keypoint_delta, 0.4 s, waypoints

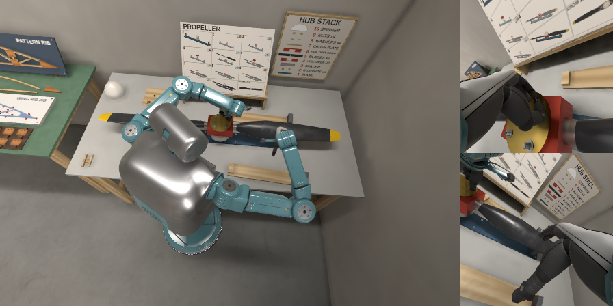R 268 906 549, 0 100 0, 31 0 95, 96, tips 15 -22 118, 21 115 118, 4 117 120. L 17 1030 789, -1 100 0, 61 0 -79, 2, tips 18 -34 106, 18 -58 108, 7 -44 73. Base. Camera 1199, 4 88 47, 100 -4 0

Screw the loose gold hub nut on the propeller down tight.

R500500500t500500500 L501500501490499501510499501t501492497i502508496m500500495 B500500500
